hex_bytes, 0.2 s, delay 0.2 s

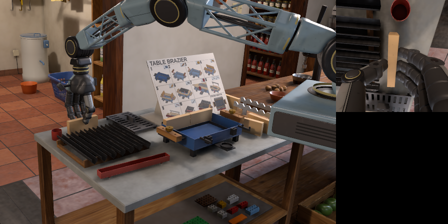R -306 531 1397, 3 100 -4, -68 5 73, 15, tips 0 -19 175, 30 19 178, 0 19 177, -30 19 178. Base. Camera 599, 2 33 94, 100 -5 0

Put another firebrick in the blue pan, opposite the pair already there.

769707634800800800FF7800800800800800800800800800800800800800800800
